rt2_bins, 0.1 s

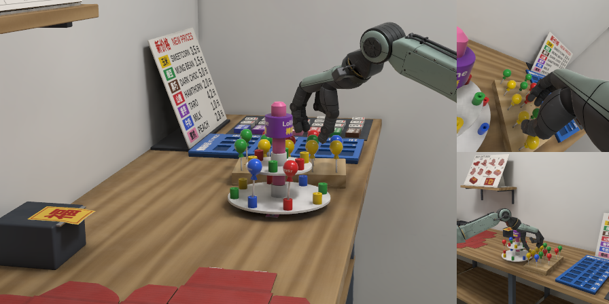R 612 -256 976, 18 -13 -97, 80 -56 22, 43, tips 20 25 148, 31 87 150, 8 87 150, -13 49 79. Base. Camera 317 1330 1324, 28 -93 -24, -96 -29 -2

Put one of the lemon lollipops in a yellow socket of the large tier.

0 128 128 122 128 128 128 199 128 131 128 128 125 128 128 125 128 128 128 128 128 128 128
